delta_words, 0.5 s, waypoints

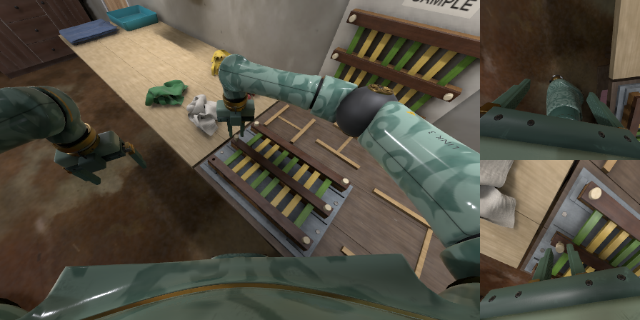R -13 424 387, 0 100 0, 100 0 2, 27. L -333 390 213, 0 100 0, 91 0 42, 110. Base. Camera 518, 0 84 54, 100 0 0

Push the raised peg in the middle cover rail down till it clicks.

R right 1 close 20 L right 0 B500500500
